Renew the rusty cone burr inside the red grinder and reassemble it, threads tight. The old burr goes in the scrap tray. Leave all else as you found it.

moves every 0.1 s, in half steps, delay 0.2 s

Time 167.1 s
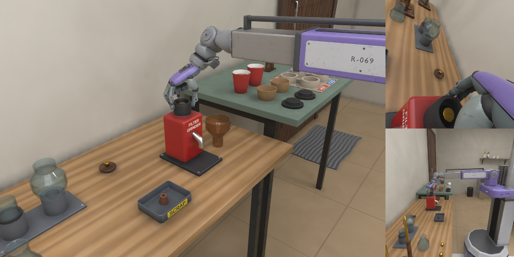C527 R488604496501600500400501505053t515513622i524580623m506581623r492528566l484531557e534553478

R504500499502620499500
R504498499504620499500
R504498499503620497500
R504498499503620497500
R504498499501622497500
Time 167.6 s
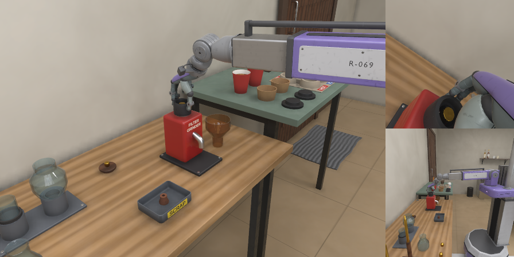C527 R488604496500600499453501588053t515513622i524581623m506581623r492528564l483531556e523553458

R504498499501622497500
R504498499501622497500
R502498499501620497500
R502498499499620498500t500514498i499491500m500491499
R502498499499620498500t500505500i499497500m500497500r500500499
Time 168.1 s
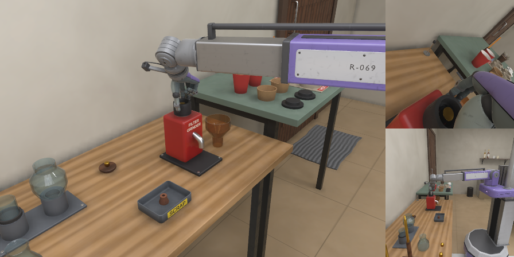C527 R488604496499600500552500585053t516513622i524581623m506581623r492528564l483530556e497553460

R502498499499612496500t500499500i500501500m500501500r500500501
R501498497499574496500r499500500
R502498499497524499500i500501500m500501500r500500499
R502498499498460501500t500499500m500501500r500500499
R503498501498410501500t500497500i500503500m500503500
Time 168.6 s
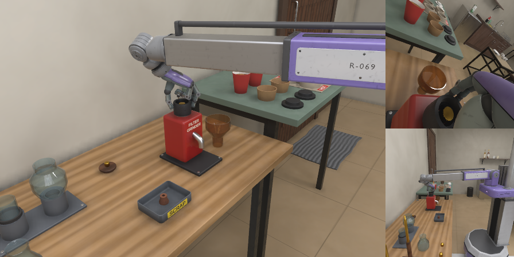C527 R488604496501600500598499518056t516512622i525583623m507583623r492528565l483530556e483553474

R504498499500386500500t499494500i500506500m500505500r500500503l500500502
R502498499503378501500t499497500i499505500m500503500r500500505l499500508
R502498499503378501500i499502500r499502508l499500507
R502498499501378502500i499499500r499501506l499502510
R503496501501378502500
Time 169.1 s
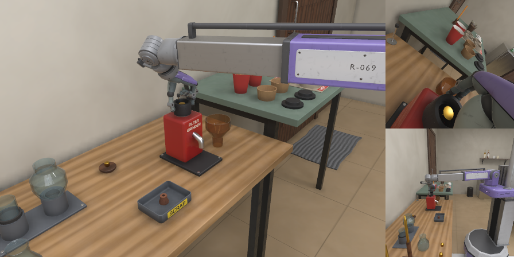C527 R488605496501600499556500583066t515507622i524589623m507587623r493528569l483530561e500553458

R502496499503378501500r500501503l500502505
R504496499503378501500r500501502
R504498499501378504500r500501502
R505498502501380504500r499501502
R503496503501382504500l500500501
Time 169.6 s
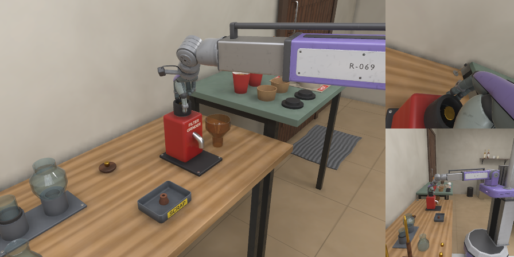C527 R488605495502600500457501590065t515507622i523587623m507587623r492530576l482532569e526553460

R503496503499380504500
R501496502499380503500
R501496502499380503500l501500501
R501498502499380503500
R501498502499378503500
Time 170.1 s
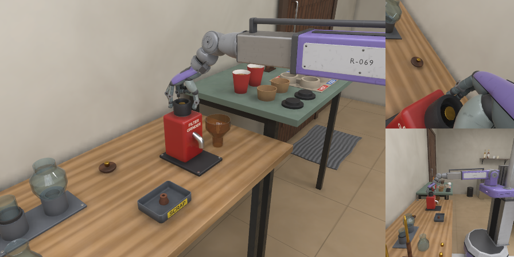C527 R489605495501600501400501510065t515507622i523587623m507587623r491531578l481532570e534553481

R501498504499378503500
R501496502498378501500
R501498502498378501500t500502500i500497500m500498500
R501498502498380501500t500506500i500494500m500495500
R501498502498386501500t500509500i500494500m500492500
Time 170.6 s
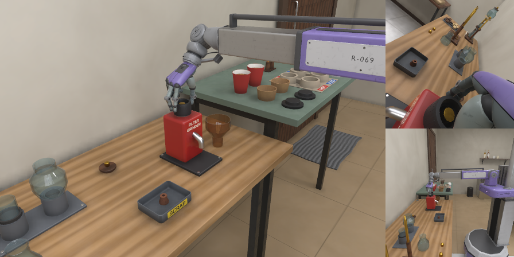C527 R489604496499600501441500419065t515507622i523587623m507587623r491531579l482532570e517553503

R500496500499424498500t500509500i500494500m500495500
R500496500499466498500t500497499i500499500m500499499
Rt499504499i500496500m499496499r500500498l501500499
R502498499t499512498i500493500m499493499r501499496l501499497
Rt500518498i499490500m500491499l502499496
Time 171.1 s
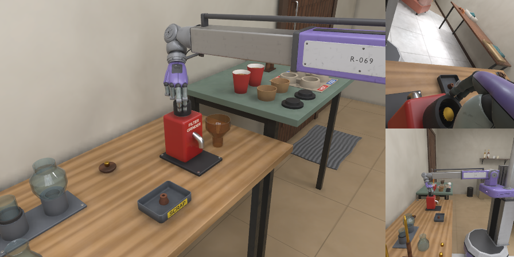C527 R488604496499600499502499400056t516510622i524582623m507582623r491531579l482532570e503553507

R502498499500524500500r500499496l502499496
R502498499500568500500t500519497i499489499m500490498r500499496l502500496
R502500499500604500500r500499496l501499496
R502498499501618502500m500489498r500499496l501499496
R502498499501620502500r500499496l500499496
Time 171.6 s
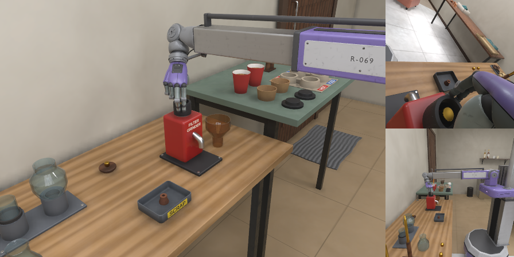C527 R488604496500600500473500404053t515512622i524580623m506581623r492530573l484531564e513553505

R502498499501622502500r500499496
R502498499501622502500r500499496
R503500501503622501500t502519496r500499496l501501498
R504500501503620501500
R504498499503620501500
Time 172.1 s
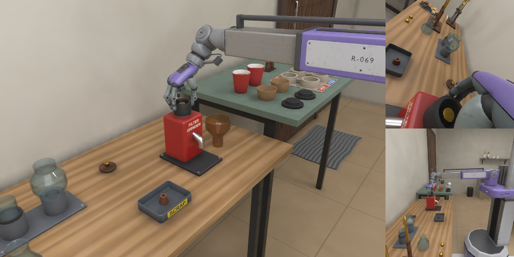C527 R488605496500600500403500474053t515512622i524580623m507581623r492528568l483530559e533553486

R504498499503620501500r500500497l500501499
R504500499502618499500
R502500499502620499500
R502498499502620499500
R502498499504620499500
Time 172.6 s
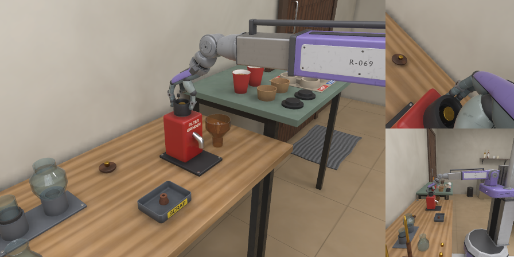C527 R488605496500600499428501570053t515514622i524581623m507582623r492528565l484531556e529553462

R502498499503620497500
R502498499501620497500
R502498499501620497500
R504498499501620497500
R502498499499620496500
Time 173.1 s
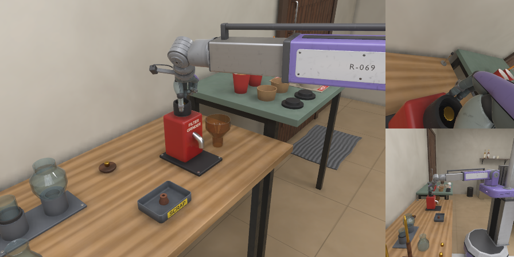C527 R488605496499600500524501597053t516513622i524581623m507582623r492528565l483531556e505553456

R502498499499620496500t500509499i499494500m500494499
R502498499499620498500t499500500i499500500m500501500r500500501
R502498499499596498500i500501500r500500501
R502498499497550499500t500499500m500501500r500500499
R504498499497492499500i500501500r500500499
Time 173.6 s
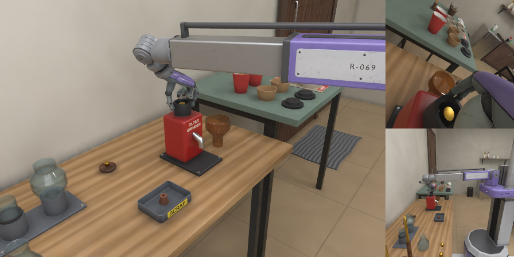C527 R488605496500600501595500530055t516512622i524582623m507583623r492528565l483531556e484553473

R504498499500434500500t500499500m500501500
R502498499500396500500t500495500i500505500m500504500r500500501
R502498499500380500500i500505500r500501505l499500502
R502498499500378500500t499498500m499503500r500501506l499500509
R502498499502378499500i499500500r499502508l499500510
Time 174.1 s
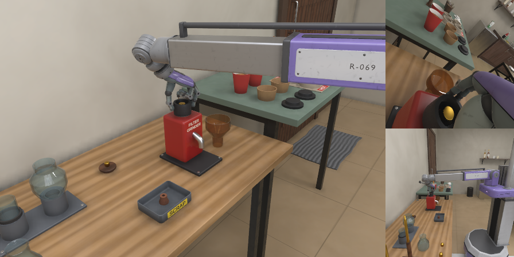C527 R488605496500600499579500561063t516508622i524586623m507586623r492528566l483531556e493553462

R502498499503378501500r499502507l500501509
R504496499501378502500r499502505l500501506
R504496499501378502500
R504498501501378504500r500501501
R503498501501378504500l500501502
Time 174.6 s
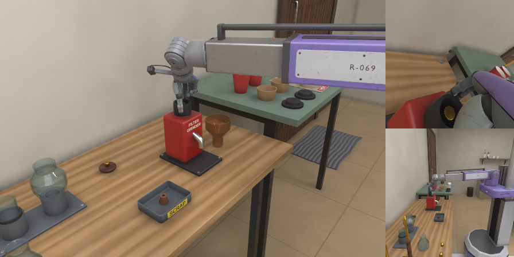C527 R488605496502600499487501599065t515508622i524588623m506588623r491531577l482532568e519553456

R503496503501380504500
R503496503501380502500
R503496503499380503500l500500501
R501496502499380503500
R501498502497378503500
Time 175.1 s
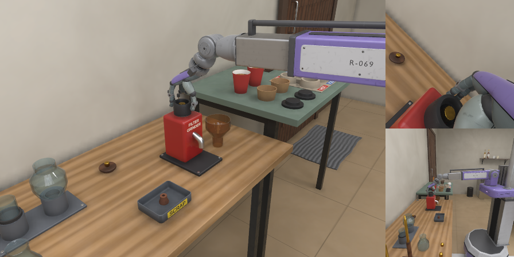C527 R489605496502600501408501539065t515508622i524587623m506588623r491532578l482533570e534553474

R501498502497380503500
R501498502499378503500
R501498502499378503500
R501498502498380501500
R501498502497380499500t500503500i500495500m500497500
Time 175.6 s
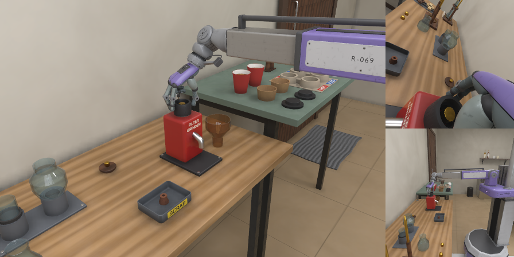C527 R489605496500600501420501440065t515508622i524587623m506588623r491532578l482532570e524553498

R500496500499380498500t500507500i500494500m500493500
R500496500497404499500t500510500i500494500m500490500
R500496500497448499500t500506500i500494500m500495500
Rt500500499i500497500m500499499
Rt500507499i500494500m500496499r500499497l501500498
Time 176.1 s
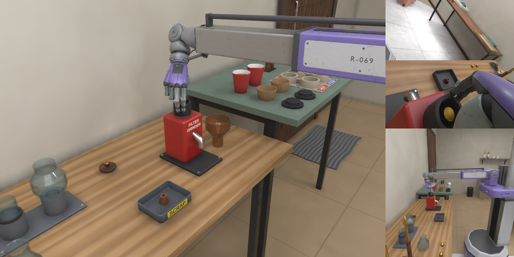C527 R488605496499600500499500400055t515512623i524582623m506582623r491532578l482532570e503553507

Rt500515498i499491500m500492499r500499496l501499496
R502498499500508500500t501522496i499488499m500489498r500499496l502499496
R502498499500544500500t502533491i498482498m500484496r500499496l502499496
R502498499500586500500t503535490i498481498m500483495r500499496l501500496
R504498499500610500500t503537489i498478497m499480495r500499496l501499496
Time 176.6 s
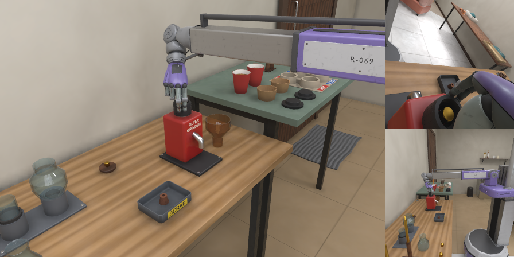C527 R488605496500600500497500400053t515512622i524580623m506580623r492531575l483531566e506553507

R504498499501616502500r500499496l501499496
R504498499501618502500r500499496l501500496
R502498499501618502500t505537488r500499496
R502498499501618502500r500499496l500500498
R504498499503618501500r500500496l500500498
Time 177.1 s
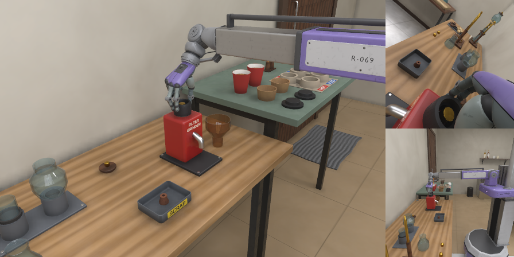C527 R488605496500600500417500444052t514513622i524580623m505580623r492529569l484530559e528553494

R504500499503618501500
R503498497503610501500
R501498497503572501500r500500497
R502498499503532501500
Rt509536489m500478494
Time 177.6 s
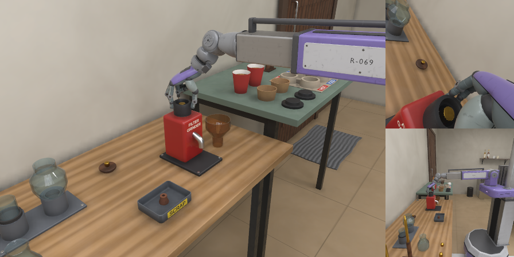C527 R488605496500600500407500536051t512514622i525580623m506581623r492529565l483531556e534553472

hold
Rt510536488
R504498499500508500500
R504498499500520500500
R502498499500530500500t510536488
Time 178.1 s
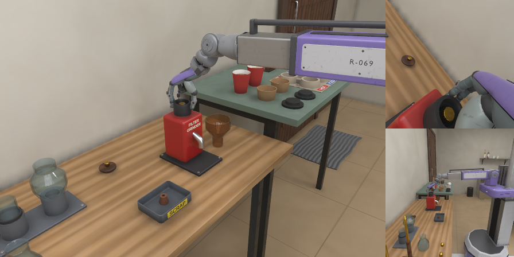C527 R488605496500600501409500542051t512514622i525580623m507581623r492528564l483531556e534553470

R502498499500534500500
R502498499500536500500t511537488i496478497
R504498499500536500500
R504498501500532500500
R505498502500524500500
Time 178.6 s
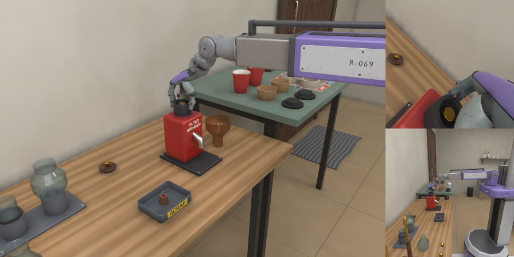C527 R488605496500600500422500563051t515514622i525579623m507581623r492528564l483531556e531553465

R507498502500516500500
R507498502502514499500
R507498502502514499500
R507498502500514500500
R507498502500514500500
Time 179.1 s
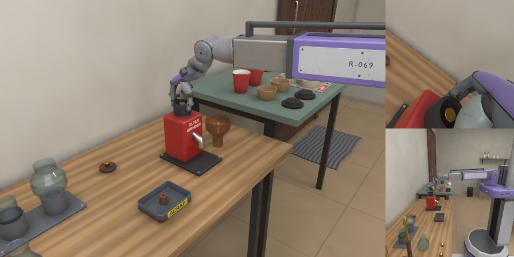C527 R488605496500600501433499574051t515514622i525579623m507581624r492528564l483531556e530553462

R503498501500498500500
hold
Rt509536488
hold
hold
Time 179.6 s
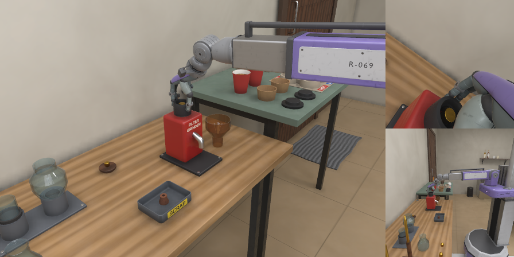C527 R488605496500600501433499575051t517514623i524579623m507581624r492528564l483531556e529553462

R504496501500500500500t505525494i498486498m499485496r500500499
Rt501506500i499497500m500497500
Rt499500500i500501500m500501500r499500500
Rt500499500r499500500
Rm500501500r500500499
Rt500499500i500501500r500500499
Rt500497500i500503500m500503500
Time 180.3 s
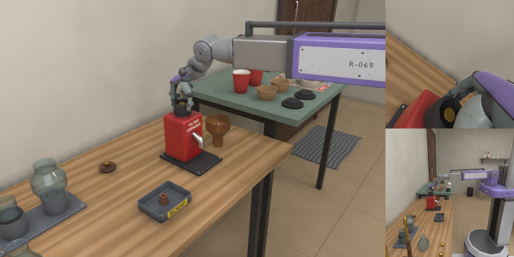C527 R488605496500600501433499575056t517511623i525581623m507583624r492528565l483531556e530553462

R502496499498500501500i499503500r500500502l500500502
R502482499t499496499i499505500m500505499r500501505l500499505
R503464501497500499500t499495499i499507499m499507499r500501505l499501507
R508450505499504498500t499493500i500509499m499509500l500500507
R517446511500508500500t499491500i500510498m500510500r500501503l500502508
R539462524500518500500t499490500i500510498m500510500r500501503l500501505
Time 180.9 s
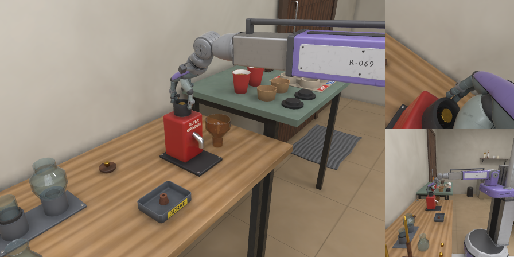C527 R488600496500600499434501575069t516505622i524589623m506591623r492529570l482531562e530548463

R563480539500526500500t500489500i500509498m500510500r499501503l500502504
R580498550500534500500i500506498r499501503l500501502
R583506553500538500500r499501503l500501502
R581520554500540500500
R577536549500538500500l500500502
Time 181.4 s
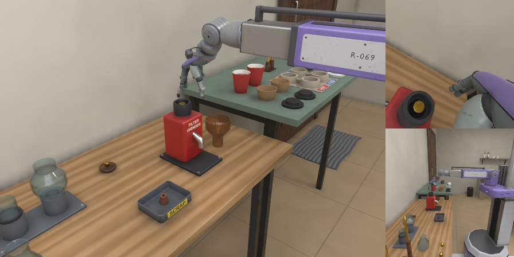C527 R501594504500600499450501587093t515491622i524603619m506605623r491531576l482532568e539544467

R566558540500538500500r500500501
R552574532502538499500
R533588522501538497500l501500501
R519590512501532497500
R508574505500522500500
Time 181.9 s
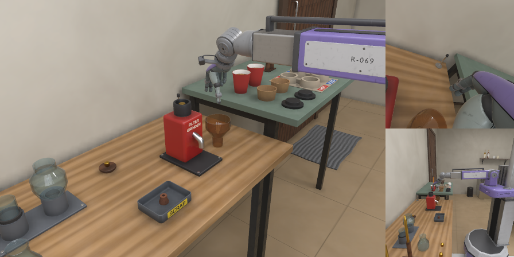C527 R517607515499600499482501598093t515490622i524603619m506605623r491531578l481532570e544557471

R503552501
R502526499
R501510497
hold
hold
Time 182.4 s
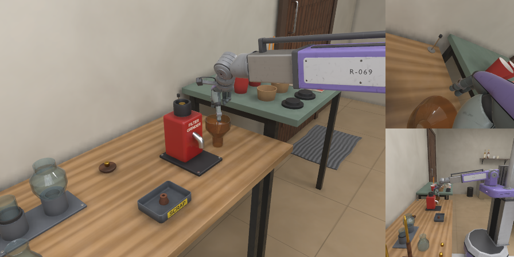C527 R519622516499600499495501600093t515490622i524603619m506605623r491531579l482532570e543567471

hold
Rt500499499i500502499
Rt500493498i499509496m500504497r500502504l500501501
Rt497483494i499518489m499513492r498516522l498507514
Rt498478488i498524482m498520486r495556536l492532531
Rt499482487i498515487m498519485r497588518l487571521
Rt500488489i499509490m499513488r499580496l489579493
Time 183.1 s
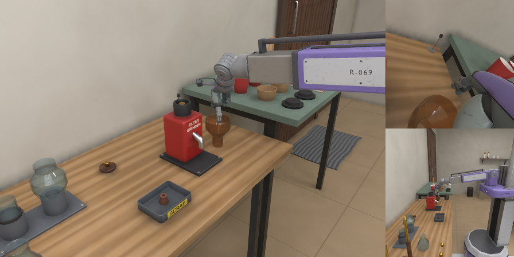C527 R519622516499600499494501600093t514478619i523617612m506614618r489541595l481536580e542567471

Rt501492492m499507493l494556476
Rt501496496r500517490l499523480
Rt501499498r500505496l500508490
R500500500t500502500i500497503m500497503r500495504l503496504
R499504498502500499500t500506504i500493507m500493507r500491508l503492509
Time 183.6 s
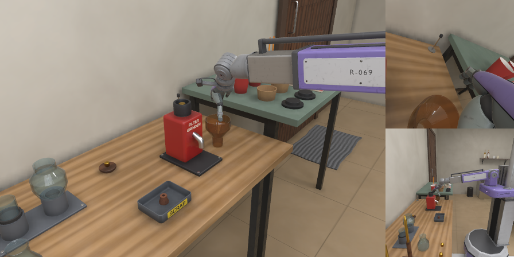C527 R519622516499600499494501600093t515463606i522631599m504632603r487632600l468622579e542567471

R499508496t500508507i500490509m500490509r500489510l503492509
R499510498t500509508i500489509m500489509r500489509l502494507
R502512499t500511507i500489508m500489508r500493505l501493506
R502512499t500510505i500495504m500495504r500494504l500498502
R502510499t500508504i500495504m500495504r500496503l500497503
